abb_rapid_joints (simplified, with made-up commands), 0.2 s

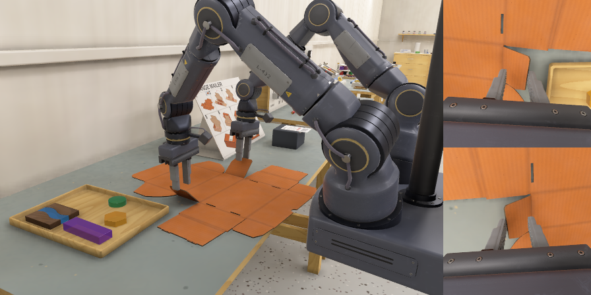R joints -15 51 -18 88 -2 44 5, 530 -149 64, 0 9 -100, 0 100 9, 35. L joints -1 49 2 87 -24 47 20, 532 158 64, 0 -8 -100, -1 100 -8, 34. Torso joints 515. Base. Camera -119 885 462, 56 -78 -29, -81 -59 2
T_ROB_R: MoveAbsJ [-15.3,50.9,-17.5,87.7,-2.1,43.6,5.5], v10, fine, tool0;
T_ROB_R: g_MoveTo 34.6;
T_ROB_L: MoveAbsJ [-1.3,49.4,2.4,87.4,-23.9,46.5,20.5], v10, fine, tool0;
T_ROB_L: g_MoveTo 34.1;
Set_torso [514.8];
Set_base [0.0,0.0,0.0];

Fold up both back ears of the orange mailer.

T_ROB_R: MoveAbsJ [-17.2,50.3,-16.0,87.2,-0.6,45.0,7.1], v150, fine, tool0;
T_ROB_R: g_MoveTo 32.3;
T_ROB_L: MoveAbsJ [-3.2,49.1,4.1,86.8,-22.0,47.7,21.9], v150, fine, tool0;
T_ROB_L: g_MoveTo 31.7;
Set_base [-0.1,-0.1,0.0];
